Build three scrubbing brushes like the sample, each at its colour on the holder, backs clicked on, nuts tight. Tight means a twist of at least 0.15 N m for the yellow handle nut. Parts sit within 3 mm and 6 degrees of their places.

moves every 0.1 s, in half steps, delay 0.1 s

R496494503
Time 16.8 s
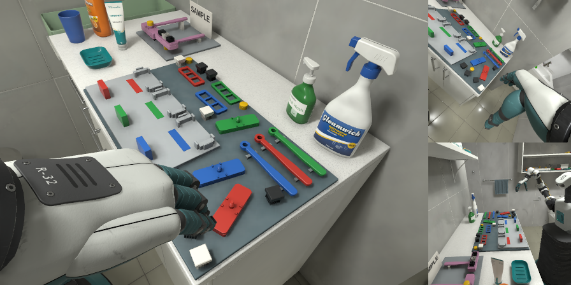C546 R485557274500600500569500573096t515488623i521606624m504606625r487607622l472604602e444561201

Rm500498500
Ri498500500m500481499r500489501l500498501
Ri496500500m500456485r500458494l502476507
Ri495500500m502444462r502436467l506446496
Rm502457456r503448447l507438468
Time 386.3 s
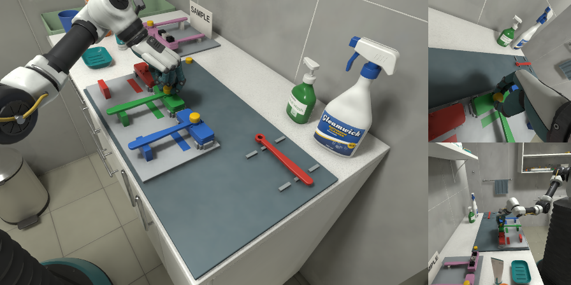C546 R476601400500600501597500475015t511532623i523560624m506564625r490542556l478541551e413571337

R494502495500532500500
R494502495500514500500t511526489m499484493
hold
hold
R494502495
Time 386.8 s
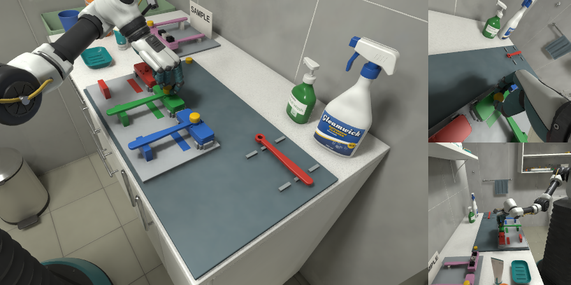C546 R476601400500600500589500454014t514533623i523559624m506564625r490543556l478541551e415566342

hold
Rt504524490i498492497
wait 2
R494502495499520502500
R495502497499538502500
R493502496499550502500
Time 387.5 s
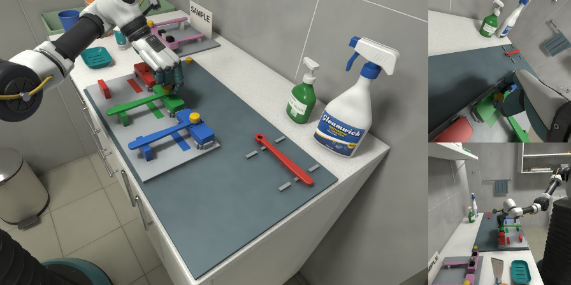C546 R476601400501600500585500447013t516533623i523559624m506564625r490543556l478541551e415565342

R494502495499548502500
R492500494499532502500
R492500494
hold
hold
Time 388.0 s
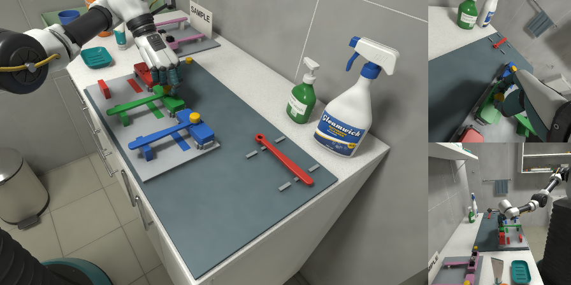C546 R477601400500600500568500427013t514533623i523559624m506565625r490543556l478541551e418556349

Rt506524491m499483493
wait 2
R492502494499514502500
R491502496499528502500
R491502496499534502500t507524490i499494498m499482492
R490502493500532500500
R490502493502522501500
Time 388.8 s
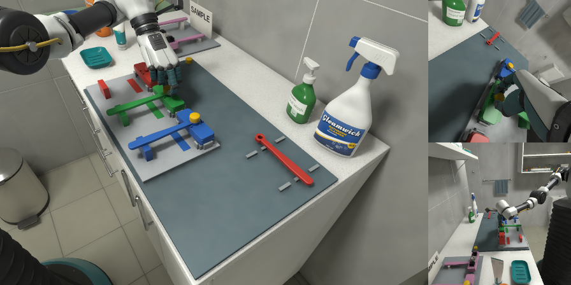C546 R477601400500600500555500416013t512533623i523558624m507565625r490543556l478541551e421549352

Rt509525490
R489502495499504502500
hold
Rt510525490m498481491
hold
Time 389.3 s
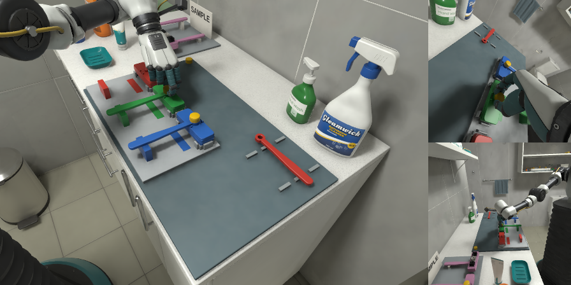C546 R477601400501600500550500413013t512533623i523558624m507566625r490543556l478541551e422543354

hold
Rt506513496i499498499m499490496
Rt499500500i500499500m501500500
Rt500498500i500502500m501502500
Rt500496500i500504500m500504500
Rt501491500i500508500m500506500r500499502l500499502
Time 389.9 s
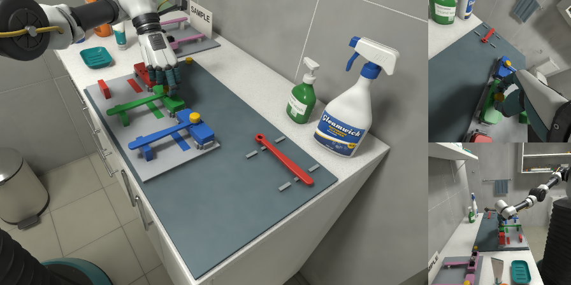C546 R477601400500600500549500413018t512531623i524560624m507568625r490543556l478541551e422543354

Rt502491501i500510501m499506500r500496503l500499504
Rt502494501i500510501m499501500r500499505l500499503
Rt502498501r500499503l501499505
Ri500501500r500501505l501499504
Rm500499500r500499505l501499504
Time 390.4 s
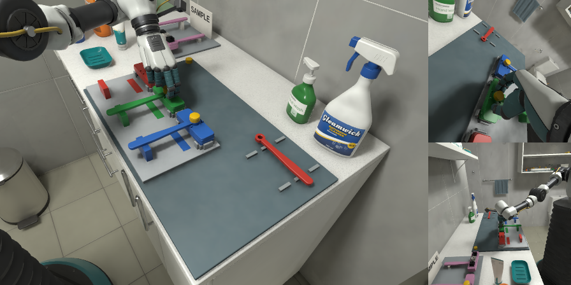C546 R476602400500600500549500413035t514523624i524573625m506572625r490541561l478540556e422544354

Ri500498500r500499505
Rr500500502
Rr500500501l500500501
hold
R496490498500494500500
R495480497500482500500
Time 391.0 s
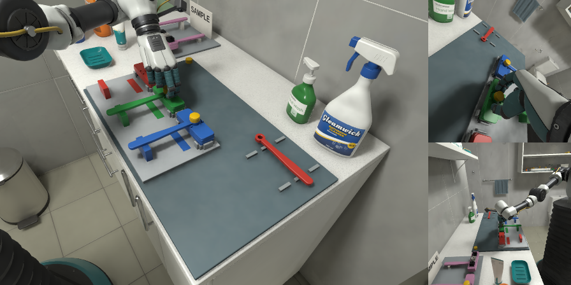C546 R476602400500600500549500413033t514523625i524571625m506571625r490540566l479539560e422544354

R495480497500462500500
R495486496500444500500
R495494496500430500500
R496496498500420500500
R496494498500422500500
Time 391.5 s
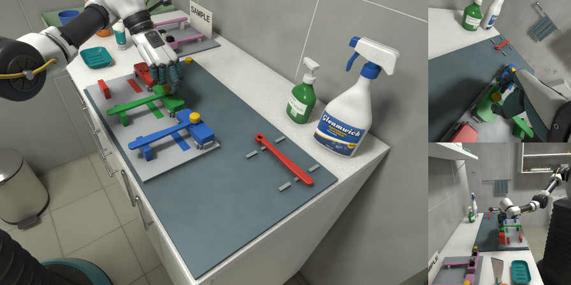C546 R476599399499600500578500437033t514523625i524571625m506571625r490540566l478539560e417560346

R496494498501440498500
R498496499501462498500
R497496501500482500500
R498496499
hold
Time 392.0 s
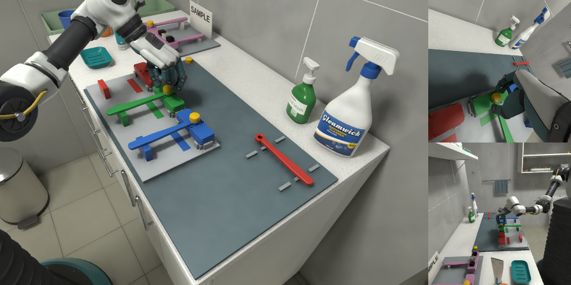C546 R476599399500600500598500478033t514523625i524571625m506571625r490540566l478539560e413571337

hold
hold
R497502496t501506500i500493500m500492500
R497508496i500490500m500489500
R497506496m500495500
Rt500505500i500496500
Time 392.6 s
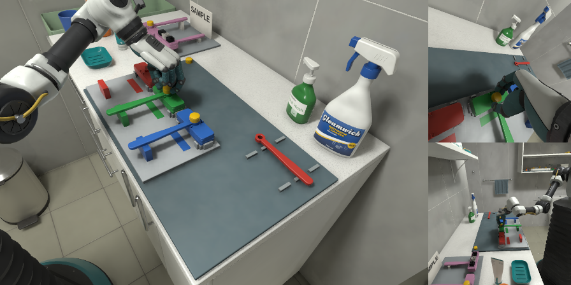C546 R476600399500600500598500478021t515528625i524564625m506564626r490540566l478539560e413572337

Rt500501500i499500500m500499500
Rt501511497i499495499m500493498r500500499l500500499
Rt502521492i498489496m499488495r500500497l501500497
R498498499t503528488i498484494m499485493
R498500499t501520493i498489496m500490496r500500497l501501497
R498500499t501518494r500500497l501501497
R496502498i498491497
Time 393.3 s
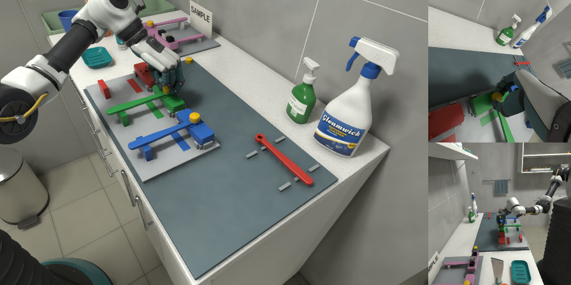C546 R476601399500600500598500478015t516531624i524562625m506562625r490540563l479539557e413572336

R496502498500504500500r500500497l500500498
R496504498500518500500t501521493i498490497m499490496r500500497l500500498
R496504498500536500500t501524491i498488496m499489495l500500498
R496504498500546500500t503527489i498487495m499487494r500501498l500501498
R497502496500550500500
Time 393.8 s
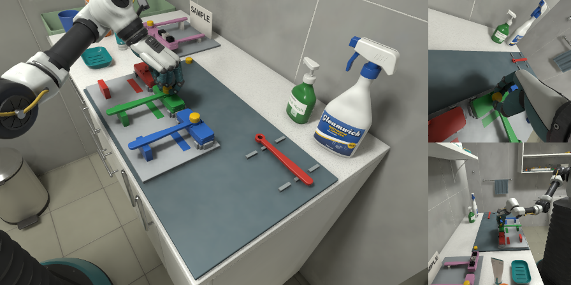C546 R476601399501600500594500466015t514531624i524561625m506562624r490540559l479540553e414570339

R495502496499550502500i497489496r499501499l500501499
R495502493499548502500t509526490r499501499l500501499
R495502493499534502500
Rt512526490r500501499
hold
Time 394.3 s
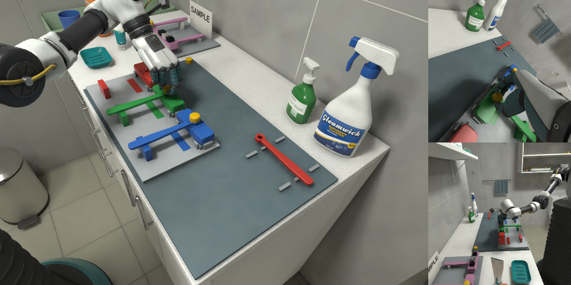C546 R476601399501600500574500433014t509532623i524560624m506562624r490542557l478542551e417560346

Rt514526490i498489496r500501499
hold
hold
R495502496500518500500t514527489i497488496
R495502496500534500500
R495502496500528500500
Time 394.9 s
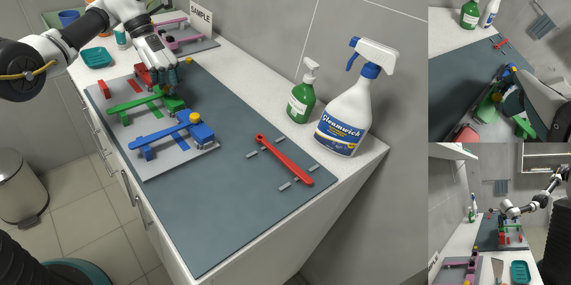C546 R476601399501600500569500427014t510532623i524561625m506562624r490542556l478542551e418558347

Rt515526490i497486495r500501500
R497502496499504502500
hold
hold
Rt513519494i497489496m500491497
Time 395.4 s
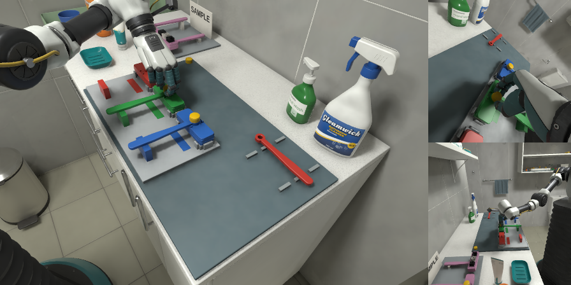C546 R476601399500600500562500422014t510532623i525561625m505561624r490543556l478542551e419554349

Rt504507499i499496499m500497499
R498502499t500499500i500501500m500501500
Rt500497500i500503500m500504500
Rt501495500i500505500m500506500
Rt504491501i499508500m500510501r500498503l501498502
Rt504493501i499508500m501506501r500499503l501497503
Rt504496501i499504500r500498507l500498505
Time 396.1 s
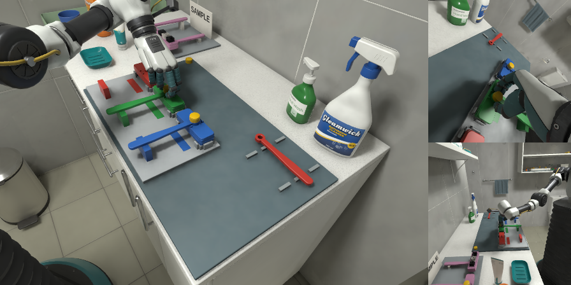C546 R476602399500600500562500422025t511527624i525567625m505567625r490543557l478541551e419554350

Rr500500504
Rr500499503
Rr500500502l501500502
hold
Rr500500502
Rr500500502l500500502
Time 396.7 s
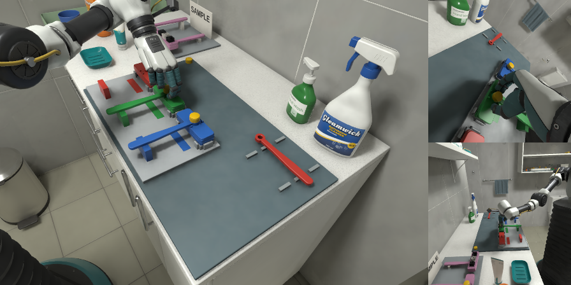C546 R476602399500600500562500421033t514523625i524571625m506571625r490541564l479539558e419554350

R496494498500498500500
R498486499500484500500r500499501
R497480501500464500500r500499501
R497482501501438498500
R496490498501420498500
R497494496500424500500
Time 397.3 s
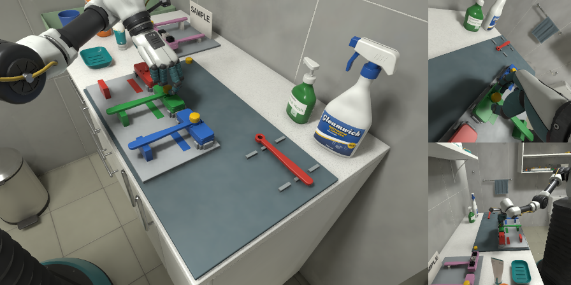C546 R476599400500600500579500439033t515523625i524571625m506571625r490540566l479539559e417561345

R496494498500442500500
R498496499500468500500
R497498501500488500500
hold
hold
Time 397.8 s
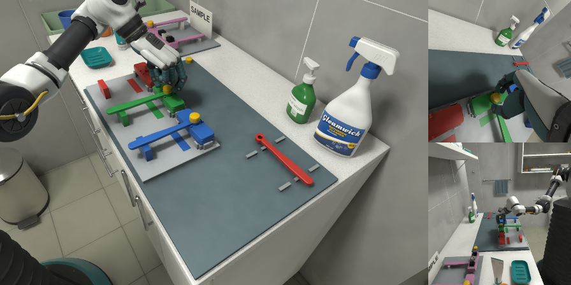C546 R476599399500600500597500477033t515523625i524571625m506571625r490540566l479539559e413571337

hold
R497496496
hold
hold
hold
R496502498501498498500t500506500i500491500m500490500
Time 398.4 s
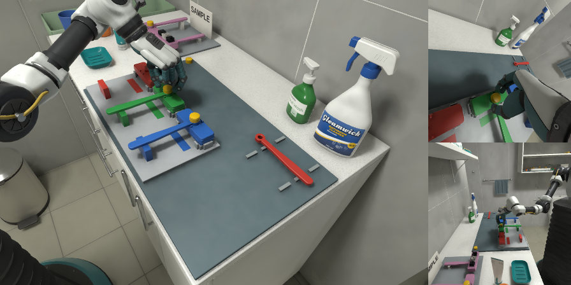C546 R476599399500600500597500477033t515523625i524571625m506571625r490540566l479539559e413571337

R497508496i500489500
Ri500495500m500495500
R498498499500500500500t500505500i500498500
Rt501505499i499497499m500497499
Rt502516495i498490497m499491496r500501498l500500498
Rt503525490i498485495m499486494r500500497l501500497
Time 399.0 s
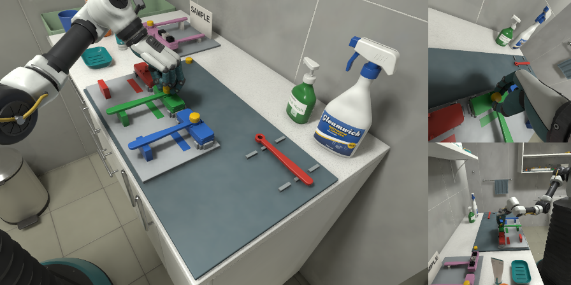C546 R476600399500600500598500478019t515529625i524563626m506563625r490540566l479539559e413572336

Rt503528489i498484495m499485494
R496498498r500500497l501501497
R496500498m500486494r500500497
R496502498i497485494l500500498
R496504498500502500500t504526490i497486495m500488495r500500497l500500498
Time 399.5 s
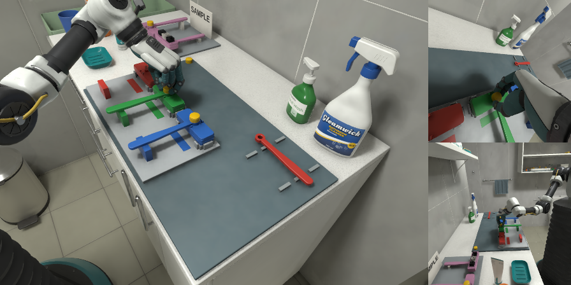C546 R476601399501600500598500478015t514531624i525561625m506560625r490540561l479540555e413572336

R498504499500518500500t503524491i497487495l500500498
R497504501499536502500t503523492i497488496m499490496r500501497l500501498
R498504499499546502500t504522492i497489496l500501498
R496504498499550502500t506521493i497490497m500490496r500501498
R495504496500550500500t507520493i497491497m500491496l500501499
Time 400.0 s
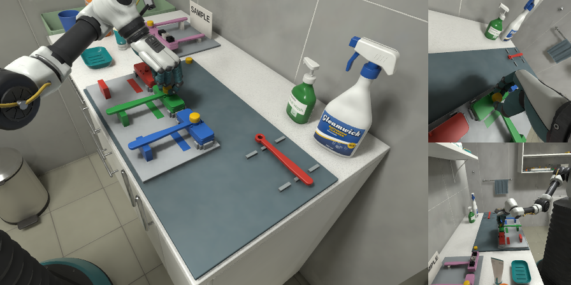C546 R476601399501600500589499455015t511530624i525560625m506561625r491541558l479541552e414568340

R494502495500548500500r499501499l500501499
R493502496499532502500
R495502497t511522492i498490496m499489496r499501499
Rt512524492i498489496m499488496r500501499
Rt513525491i498488496m499487495
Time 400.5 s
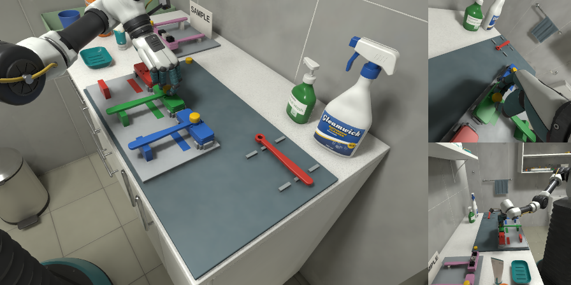C546 R476601399501600500574499433014t509531623i524560625m506561624r490542556l478542551e417560346

Rt513526490r500501499
Rt514525491
Rt514524491m499488495
Rt514523492i497489496m499489496
Rt514522492
R496502498500512500500t514521493i497489496m500490496
R496502498500528500500t514520493
R498502499502530501500t513519494m500491497
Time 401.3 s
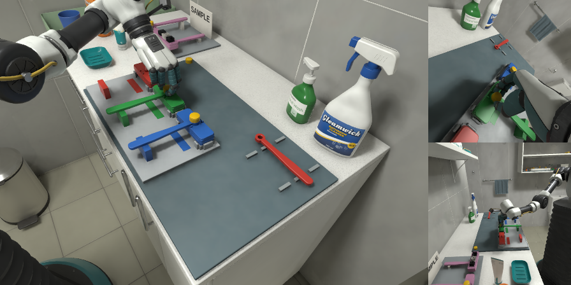C546 R476601399501600500571499429014t511531623i525561625m506560625r490543556l478542551e417559347

R498502499502518501500
Rt514518494
hold
Rt514517495i497489496m500492496
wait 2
Rt507508498i498494498m500496498
Rt500500499i500499500m500500501
Rt500498500i500502500m500502500
Rt501496500i500504500m500504500
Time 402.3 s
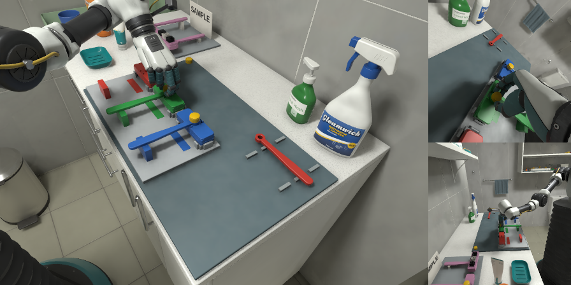C546 R476601399501600500563500422016t509531623i525562626m506561626r490543556l478542551e419555349

Rt503491501i500509500m500511500r500499502l500499501
R498496499500502500500t504490501i499510500m500512500r500497503l501497503
Rt504495501i499506500m500508500r500498506l501498505
Rt502500501i499501500m500501500r500499504
Rt501502500r500500503l500500502
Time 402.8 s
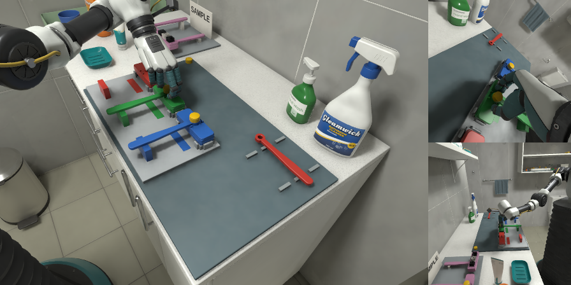C546 R476602399500600500562500422036t514521624i524572626m506573625r490540560l479539554e419554349

Rt501501500r500500502l500500503
Rr500500502
Rr500500502l500500503
Rr500500502
Rr500500502
R498490499500490500500r500500502l501500501
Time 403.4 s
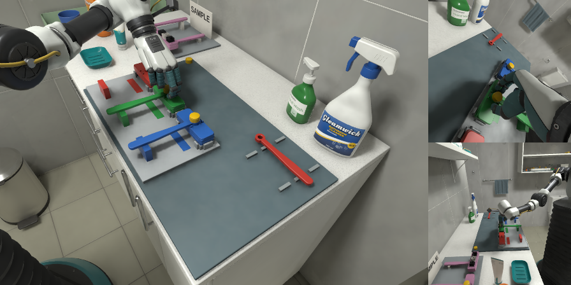C546 R476602399500600500562500422033t515523624i524571626m506571625r490540564l478539559e419554349

R498482499500474500500
R497480501500450500500
R496486500500428500500
R496492498500420500500
R497496496500434500500
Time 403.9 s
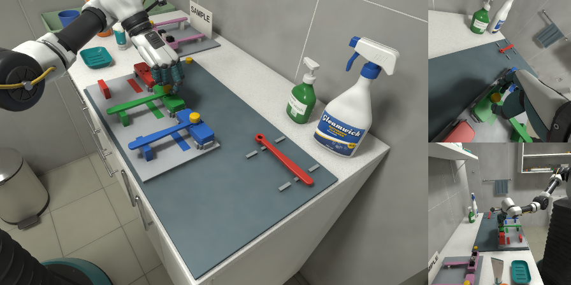C546 R476599399500600500584500446033t515523624i524571626m506571625r490540566l479539560e416564344

R496496498501456498500
R498496499501478498500
hold
hold
R496498498500500500500
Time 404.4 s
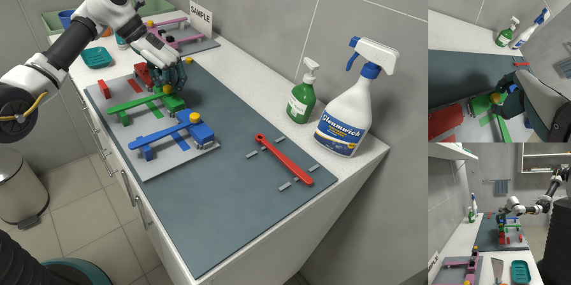C546 R476599399500600500598500478033t515523624i524571626m506571625r490540566l479539560e413572337

hold
R496496498
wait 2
R497502501t500503500i500495500m501496500
R497506501t500511500i500494500m501489500
R496506500i500494500m500495500
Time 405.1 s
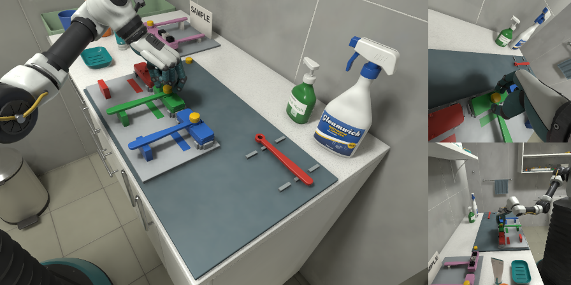C546 R476599399500600500598500478030t515524624i524569626m506569626r490540566l479539560e413572337

Rt500504500i500494500m500494500
Rt501505498i499496499m499495498
Rt502520492i498489496m499487494r500500498l500500498
Rt504534485i497484493m499482491r500500497
Rt503527489i498488495m500486493l501500497
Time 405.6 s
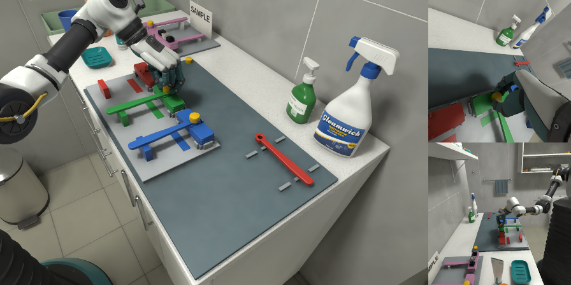C546 R476600399500600500598500478017t515531624i524562625m506563625r490540565l479539559e413572337

R498496499i498488496m500486494r500500497
R498498499t502526490r500500497l501501497
R498502499
R498504499500502500500r500500497l500500498
R498502499500518500500t502528489i498488496m499485494l500500498
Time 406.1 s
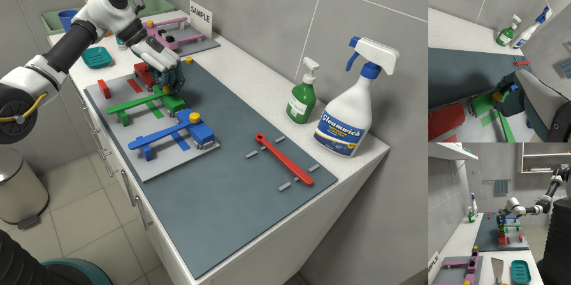C546 R476601399500600500598500478015t516532624i524561625m506562625r490540561l479540555e413572337

R498502499499536502500t503531486i498487495m499484493r500501497l500500498
R496502498497546501500t504534484i497485494m499482492l500501498
R497502496499550502500t506535483m500481491l500501498
R495502496500552500500t507534484r499501498
R495502493500548500500t510534484i498487495l500501499
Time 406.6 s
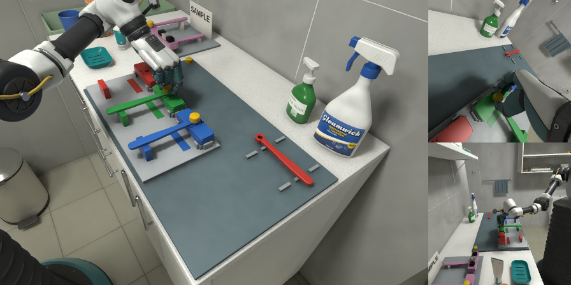C546 R476601400501600500585500447014t509532623i523560624m505563625r490541557l479541552e415565343

R493502492499532502500t511533485r500501499
Rt513531486i498489496m499482492r500502499
Rt514529488i497491497m499483493
Rt515526489i497492497
Rt515525490m500484493
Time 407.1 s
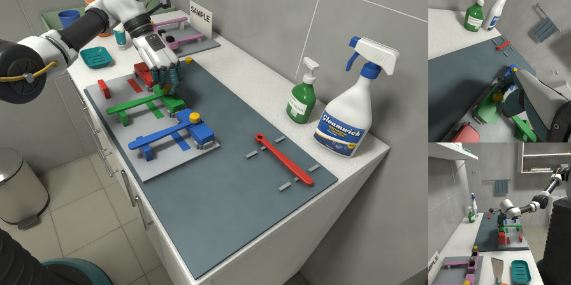C546 R476601400501600500574499433014t508533623i524560624m506564625r490543556l478542551e417559347

R494502495t514524491i498491497
Rt513523491m499485493
hold
hold
R496502498500522500500t513525490i497488496m499484493
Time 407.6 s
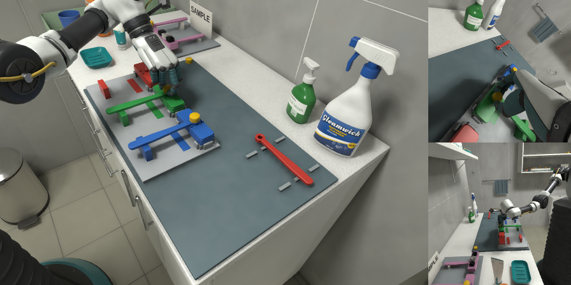C546 R476601399500600500574500433015t511532623i525561625m506563625r490543556l478542551e417559347

R496502498500540500500t513528488i497487495m499483492
R496502498499532502500t514529488i496486495m499482492
R496500498499516502500t515529487
Rt516529487i496485494
Rt516528488m500483492
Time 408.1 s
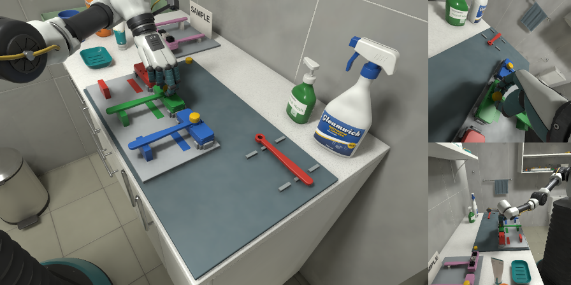C546 R476601399500600499560499420014t510533623i524562625m506563625r490543556l478542551e419552351

hold
Rt517527488m500484492
R498500499
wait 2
Rt517538479i496477490m498478488
Rt518541476i496475489m498476487
Rt518542475m498476486
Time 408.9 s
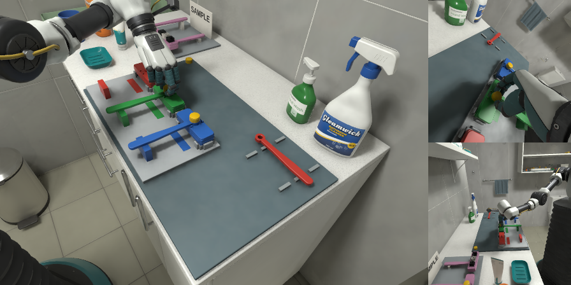C546 R476601399500600499560499420014t511533623i524563625m507563625r490543556l478542551e420551351

hold
R496500498502504501500t519543474i499475489m499477487
R496500498502508501500m500477487
R496500498500512500500
R499502502500514500500t515540476m498481490
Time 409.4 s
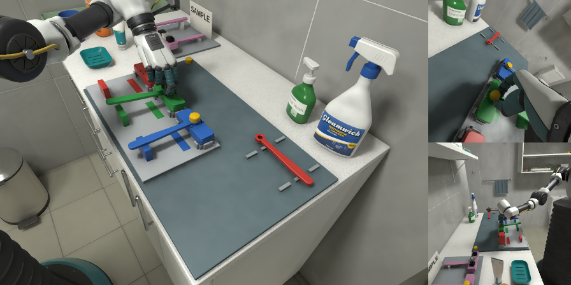C546 R475601399500600499558500419011t514535623i518563625m506558623r490543556l478542551e420551351

R501504503502516501500
R501502503502516501500
R501504503503512499500
R503504504503508499500
Rt513541475
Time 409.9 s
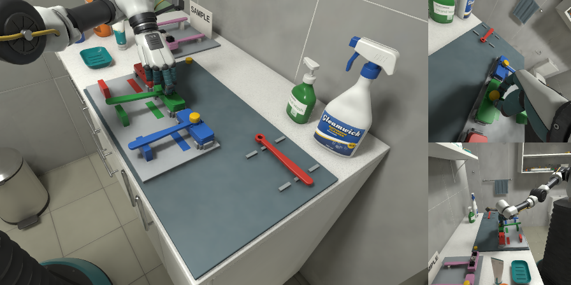C546 R475601399500600499550499413011t515534623i519562625m507558623r490543556l478542551e421545353

hold
hold
Rt508523491i501487495m498490496
Rt501500500i500501500m500499500
R501504503t501499500m500501500
R499502502502498501500
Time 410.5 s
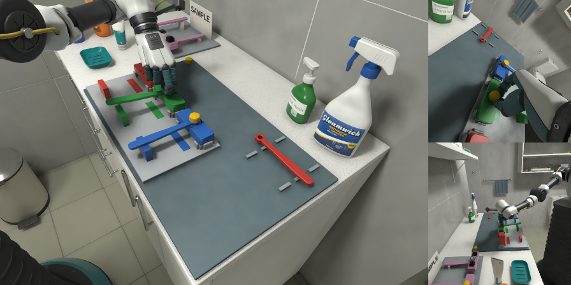C546 R475601399500600499549499413012t513533623i519563625m506559623r490543556l478542551e422544354

R499502502500496500500
R499500502501496498500t503500501i503500500m499504502r500497510l501497509
R497498501501496498500t503505500i504499500m499501502r500497509l501498508
R498500499500496500500t504511498i503495499m499498500r500499505l500499504
R498498499500496500500t503513497i501493498m500496499r500500497l501500497
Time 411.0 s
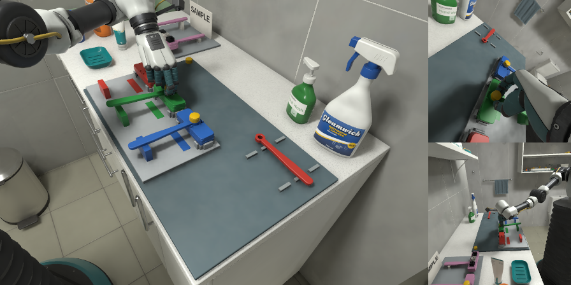C546 R476601399500600500552500414017t513532624i521566625m506561624r490541563l479539557e421546353

Rt503510497r500500497l501500497
Rt503507498i500494498m500498499r500500497l501501498
Rt503505499i500496499m500499500r500501497l500501498
Rt503504499
Rt502503499i500497499r500500499
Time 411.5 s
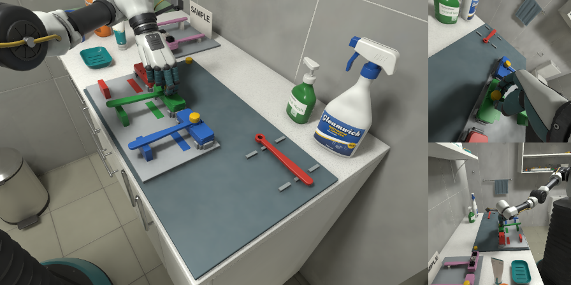C546 R476601399500600499553499415015t513533624i523565625m506561623r490541560l479540555e421547353

Rt501501500i500499500r500500501l500500501
Rt500499500i500501500m500501500
Rt500497500i500503500m500503500r500500501
Rt500495500i500505500m500506500
Rt502492500i500507500m500509501r500500502l500500502
